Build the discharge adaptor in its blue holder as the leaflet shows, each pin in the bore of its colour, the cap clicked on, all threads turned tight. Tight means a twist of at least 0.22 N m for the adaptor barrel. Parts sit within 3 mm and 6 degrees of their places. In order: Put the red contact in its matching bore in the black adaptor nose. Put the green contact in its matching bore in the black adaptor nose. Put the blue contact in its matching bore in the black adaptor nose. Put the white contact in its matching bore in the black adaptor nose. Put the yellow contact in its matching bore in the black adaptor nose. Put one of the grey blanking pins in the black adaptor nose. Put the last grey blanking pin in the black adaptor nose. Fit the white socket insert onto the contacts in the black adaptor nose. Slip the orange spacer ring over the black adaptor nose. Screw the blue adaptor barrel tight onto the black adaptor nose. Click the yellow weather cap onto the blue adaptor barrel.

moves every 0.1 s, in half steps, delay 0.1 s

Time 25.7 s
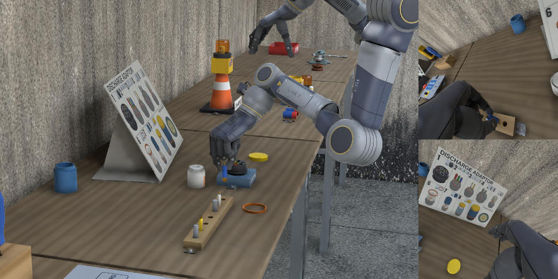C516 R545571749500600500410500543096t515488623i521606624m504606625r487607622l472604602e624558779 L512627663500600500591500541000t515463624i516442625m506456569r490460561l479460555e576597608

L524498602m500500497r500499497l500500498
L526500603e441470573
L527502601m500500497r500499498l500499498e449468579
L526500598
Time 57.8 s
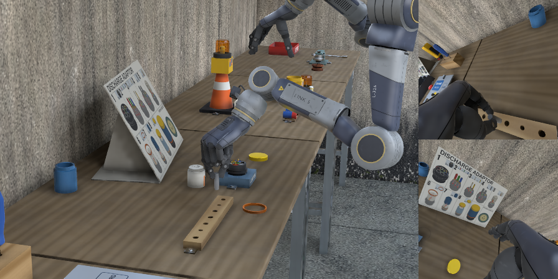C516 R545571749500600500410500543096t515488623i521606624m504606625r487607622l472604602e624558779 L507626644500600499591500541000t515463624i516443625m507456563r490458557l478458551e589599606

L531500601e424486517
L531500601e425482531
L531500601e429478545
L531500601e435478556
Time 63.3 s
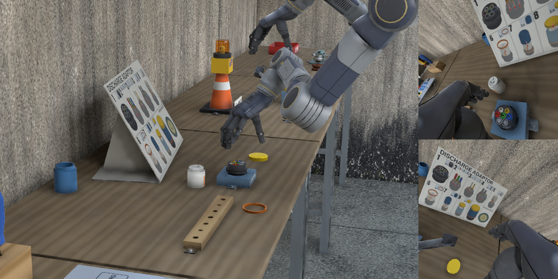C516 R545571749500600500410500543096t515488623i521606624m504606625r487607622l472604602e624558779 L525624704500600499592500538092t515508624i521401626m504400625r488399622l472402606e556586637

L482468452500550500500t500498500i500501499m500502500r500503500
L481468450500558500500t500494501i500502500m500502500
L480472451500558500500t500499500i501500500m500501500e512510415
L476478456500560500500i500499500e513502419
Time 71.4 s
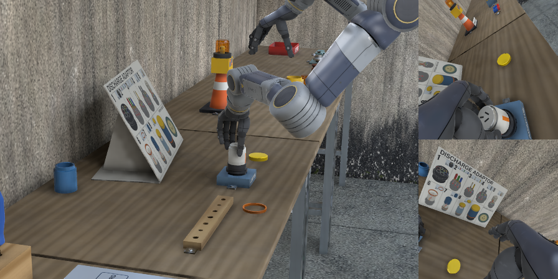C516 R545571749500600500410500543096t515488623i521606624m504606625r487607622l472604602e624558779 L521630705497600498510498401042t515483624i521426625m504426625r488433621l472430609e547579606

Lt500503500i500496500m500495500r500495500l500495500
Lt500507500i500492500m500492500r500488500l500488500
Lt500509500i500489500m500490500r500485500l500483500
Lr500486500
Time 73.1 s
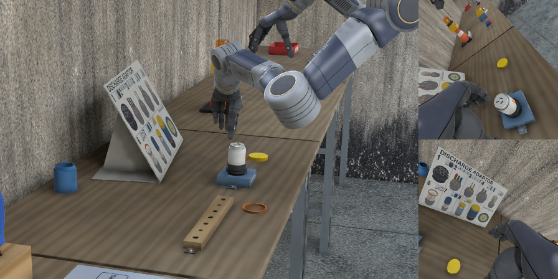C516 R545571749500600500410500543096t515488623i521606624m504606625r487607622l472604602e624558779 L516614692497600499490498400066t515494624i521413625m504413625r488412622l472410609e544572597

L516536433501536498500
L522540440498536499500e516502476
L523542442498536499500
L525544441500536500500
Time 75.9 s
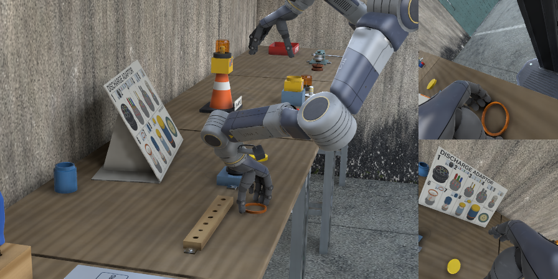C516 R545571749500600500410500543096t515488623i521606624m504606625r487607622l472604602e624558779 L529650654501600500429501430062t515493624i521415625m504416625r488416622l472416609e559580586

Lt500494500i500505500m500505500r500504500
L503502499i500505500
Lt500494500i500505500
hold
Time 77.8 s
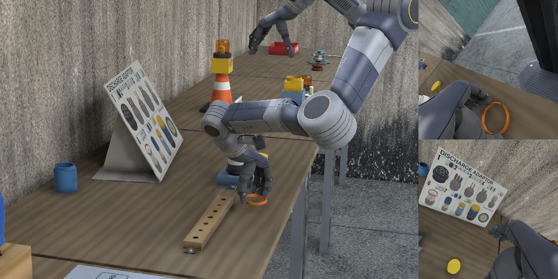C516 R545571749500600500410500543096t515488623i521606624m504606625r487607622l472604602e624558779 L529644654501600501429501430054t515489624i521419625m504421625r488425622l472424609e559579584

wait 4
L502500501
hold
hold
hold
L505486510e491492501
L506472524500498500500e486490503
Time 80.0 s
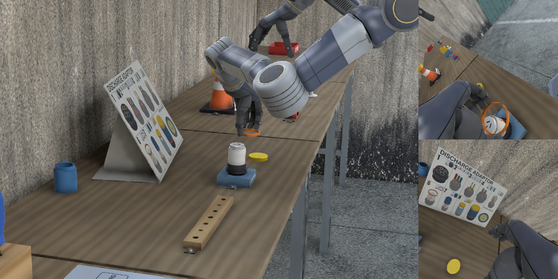C516 R545571749500600500410500543096t515488623i521606624m504606625r487607622l472604602e624558779 L526614699500600499446499416054t515489624i521419625m504421625r488425622l472424609e538569606

L472532528501496503500
L480524518
L491514507502498501500
L500504500
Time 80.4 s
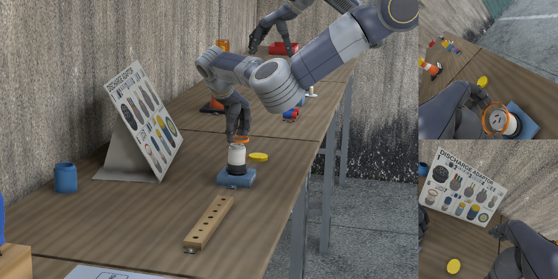C516 R545571749500600500410500543096t515488623i521606624m504606625r487607622l472604602e624558779 L520621705500600499449499414054t515489624i521419625m504421625r488425622l472424609e537568615

hold
hold
hold
hold
L502514501498500499500
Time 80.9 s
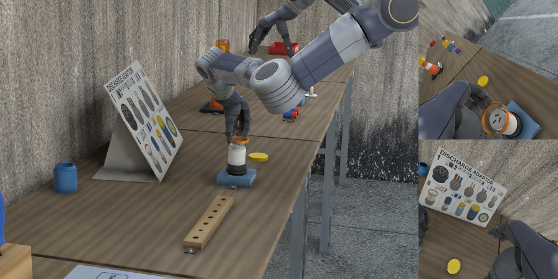C516 R545571749500600500410500543096t515488623i521606624m504606625r487607622l472604602e624558779 L520621705500600499449499414054t515489624i521419625m504421625r488425622l472424609e537569615

L502532501
L503544499e505508510
L503548499
L503544499
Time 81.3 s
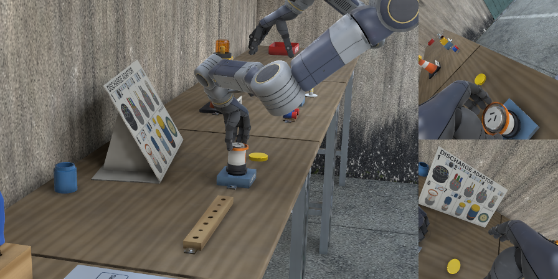C516 R545571749500600500410500543096t515488623i521606624m504606625r487607622l472604602e624558779 L520627705500600498449499414054t515489624i521419625m504421625r488425622l472424609e538570617

L503538497
L501522498
L500508500
hold
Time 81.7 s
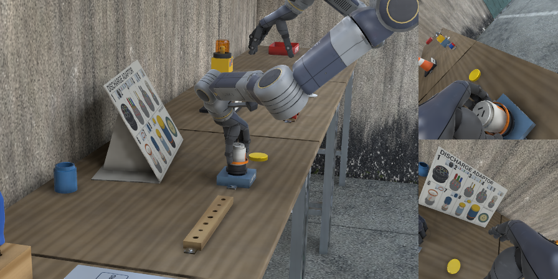C516 R545571749500600500410500543096t515488623i521606624m504606625r487607622l472604602e624558779 L520636705500600498449499414054t515489624i521419625m504421625r488425622l472424609e540573618

L504500500
L505502498
hold
L501500496
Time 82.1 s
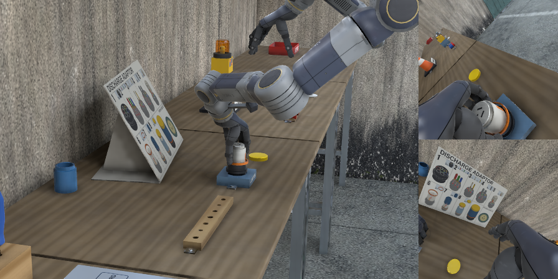C516 R545571749500600500410500543096t515488623i521606624m504606625r487607622l472604602e624558779 L521636705500600498449499414054t515489624i521419625m504421625r488425622l472424609e540573618

L500500496
hold
L499502497
L501504498
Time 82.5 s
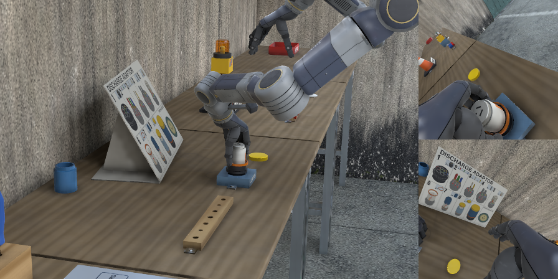C516 R545571749500600500410500543096t515488623i521606624m504606625r487607622l472604602e624558779 L520637705500600498449499414054t515489624i521419625m504421625r488425622l472424609e540573618

L504508501
L504510501
L503508499
L501506498t500498500i500501500
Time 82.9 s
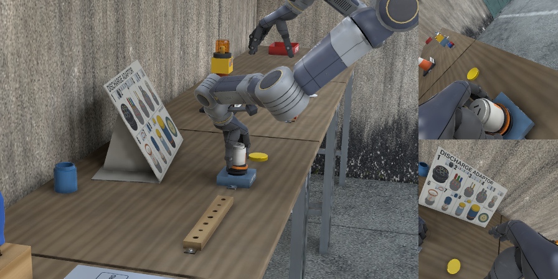C516 R545571749500600500410500543096t515488623i521606624m504606625r487607622l472604602e624558779 L520639705500600498449499414053t515489624i521419625m504421625r488425622l472424609e541574619

L501506498r500501500
Lm500501500
Lt500498500l500501500
hold
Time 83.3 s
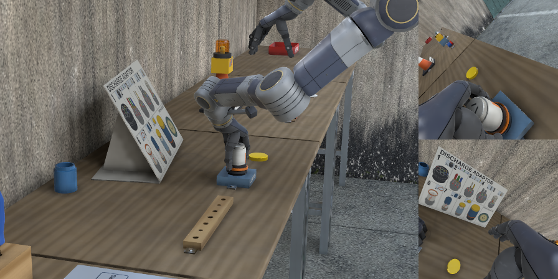C516 R545571749500600500410500543096t515488623i521606624m504606625r487607622l472604602e624558779 L520640705500600498449499414052t515488624i521420625m504422625r488426622l472424609e541574619

hold
Lt500499500
Lt500501500l500499500
Lt500502500i500498500m500498500r500498500l500498500
Lt500503500i500497500m500497500r500497500l500496500
Lt500504500i500495500m500495500r500495500l500495500
Lt500511500i500489500m500487500r500483500l500484498
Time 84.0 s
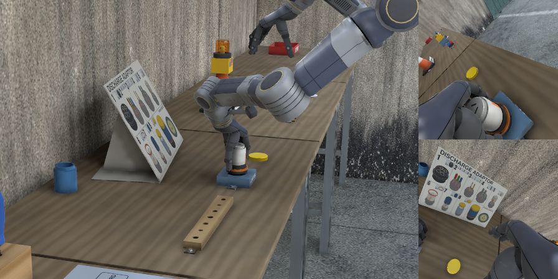C516 R545571749500600500410500543096t515488623i521606624m504606625r487607622l472604602e624558779 L520640705500600498449499414055t515490624i521418625m504421625r488425622l472423609e541574619

Lt500513500i500486500m500484500r500481500l500482497
Lr500483500
hold
Ll500498499
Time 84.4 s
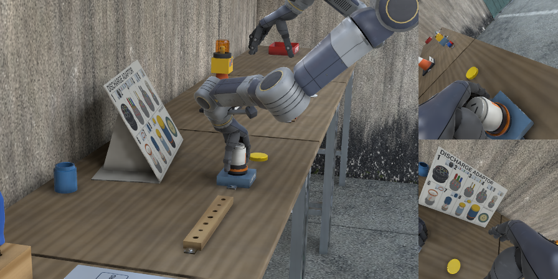C516 R545571749500600500410500543096t515488623i521606624m504606625r487607622l472604602e624558779 L520640705500600498449499414083t515503624i521404626m504405625r488405622l472404606e541574619

L503490499
L503476499
L501456498
L501432496e479474487
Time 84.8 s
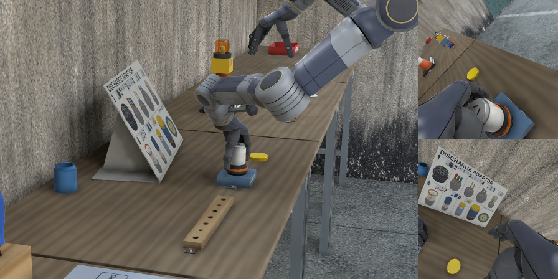C516 R545571749500600500410500543096t515488623i521606624m504606625r487607622l472604602e624558779 L520638705500600499449499414086t515504624i521403625m504403625r488402622l472403606e541574619

L503418497
L503414499
L503426499
L501448498
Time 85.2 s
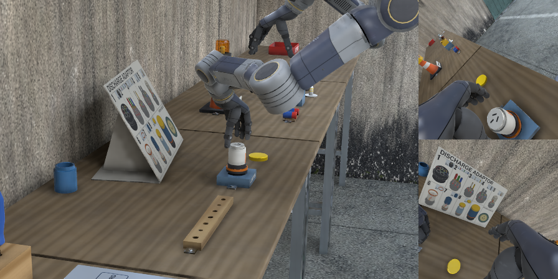C516 R545571749500600500410500543096t515488623i521606624m504606625r487607622l472604602e624558779 L520621705500600499449499414086t515504624i521403625m504403625r488402622l472403606e537568615

L501470498
L503488499
hold
hold
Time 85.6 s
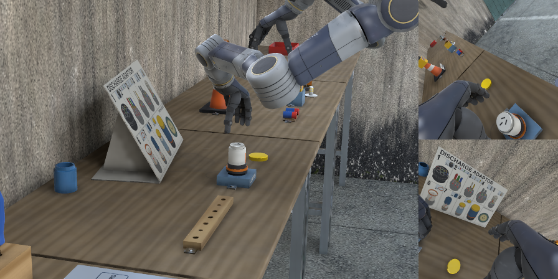C516 R545571749500600500410500543096t515488623i521606624m504606625r487607622l472604602e624558779 L520614705500600498449499414086t515504624i521403625m504403625r488402622l472403606e535566615

B500501498
B499504490
B499509480
L501498496 B498515469
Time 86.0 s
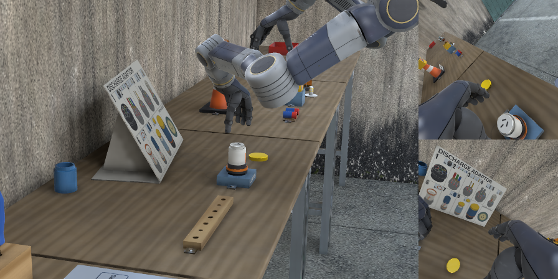C516 R547571750500600500411500545096t515488623i521606624m504606625r487607622l472604602e625558779 L521614707500600498447499415086t515504624i521403625m504403625r488402622l472403606e534566615

B498520459
L500498494500500500500 B498523450
B498526443
B497530437
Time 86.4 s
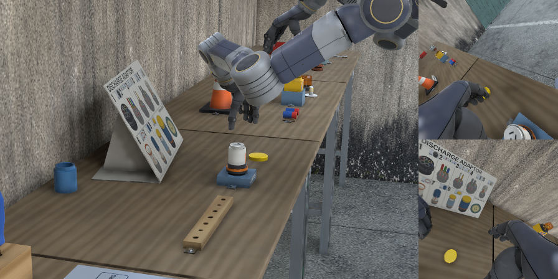C516 R557571752500600500418500557096t515488623i521606624m504606625r487607622l472604602e637558772 L525613713500600498436499423086t515504624i521403625m504403625r488402622l472403606e527566621

B497532431
B497534426
B497535424
B497536423
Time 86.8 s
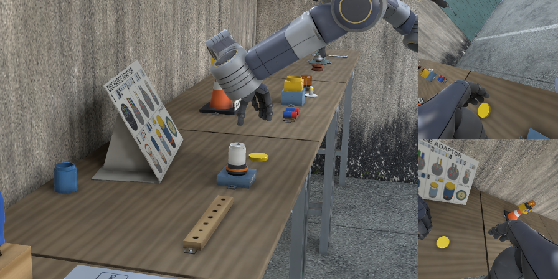C516 R574571755500600500432500573096t515488623i521606624m504606625r487607622l472604602e655558757 L535614723500600498421498439086t515504624i521403625m504403625r488402622l472403606e516566633

B498536423
B498535424
B498533428
B497531433
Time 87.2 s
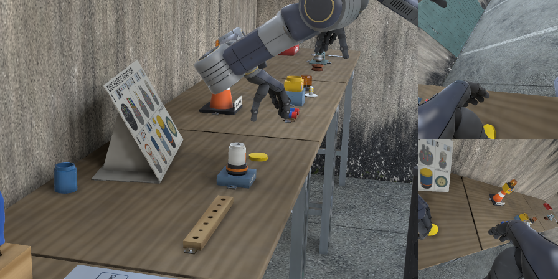C516 R591571753500600500451500587096t515488623i521606624m504606625r487607622l472604602e672558736 L546614732499600498409499459086t515504624i521403625m504403625r488402622l472403606e507566648

B497528439
B497525445
B498521453
B498517463
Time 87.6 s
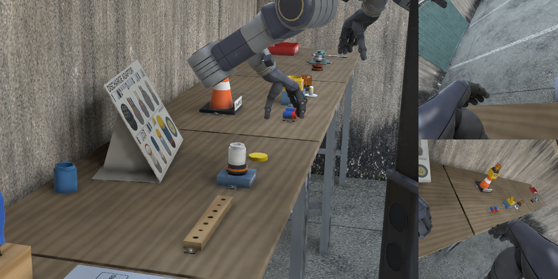C516 R605571749500600500468500595096t515488623i521606624m504606625r487607622l472604602e681558716 L556613736499600498403499477086t515504624i521403625m504403625r488402622l472403606e502566662

B499513473
B499508483
hold
hold
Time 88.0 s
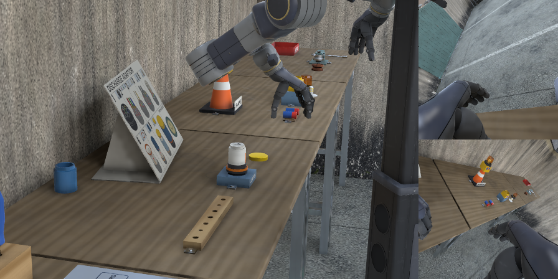C516 R610571747500600500475500597096t515488623i521606624m504606625r487607622l472604602e684558707 L561614738499600499401499484086t515504624i521403625m504403625r488402622l472403606e501566669

hold
hold
hold
hold
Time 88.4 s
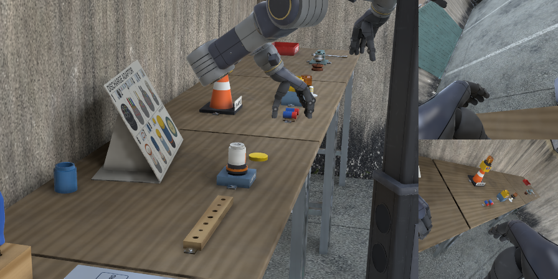C516 R610571747500600500475500597096t515488623i521606624m504606625r487607622l472604602e684558706 L561614738499600499401498484086t515504624i521403625m504403625r488402622l472403606e501566669

L484498487500496500500
L466496476500492500500
L444496463500486500500
L423496450500478500500
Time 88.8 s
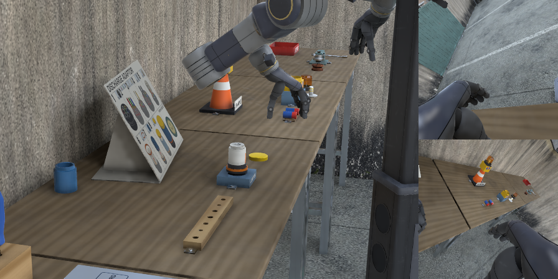C516 R610571747500600500475500597096t515488623i521606624m504606625r487607622l472604602e684558706 L556613735499600499402499479086t515504624i521403625m504403625r488402622l472403606e499567665

L412496444500472500500e458518410
L411494443500470500500e464514406
L412494444500468500500e477516407
L414496445500466500500e487518407
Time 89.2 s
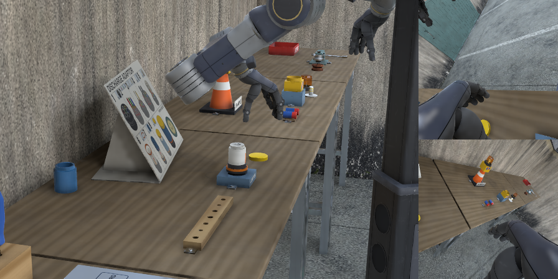C516 R610571747500600500475500597096t515488623i521606624m504606625r487607622l472604602e684558706 L536612723499600499409499458086t515504624i521403625m504403625r488402622l472403606e490571645

L418496446498464499500e494516412
L421494449498464499500e502512419
L425496451499464502500e508512426
L428496454499464502500e512510432
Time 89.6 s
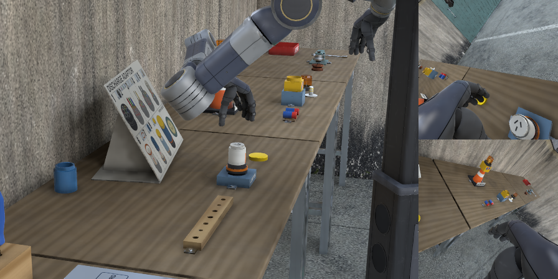C516 R610571747500600500475500597096t515488623i521606624m504606625r487607622l472604602e684558706 L518611711500600499424500435086t515504624i521403625m504403625r488402622l472403606e489575625

L430494455500464500500e516510438
L431494456500464500500e518508443
L431496456500464500500e519506447
L433496456499464502500
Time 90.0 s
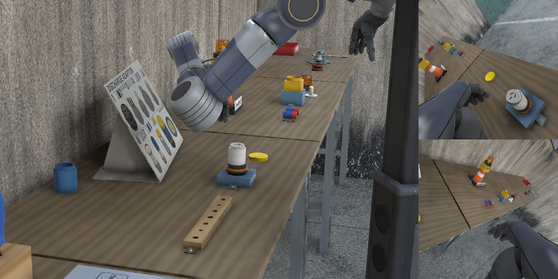C516 R610571747500600500475500597096t515488623i521606624m504606625r487607622l472604602e684558706 L502610702501600499445500416086t515504624i521403625m504403625r488402622l472403606e493578609

L433496456499464502500
L435496457500466500500
L433496458500466500500
L431498462500464500500
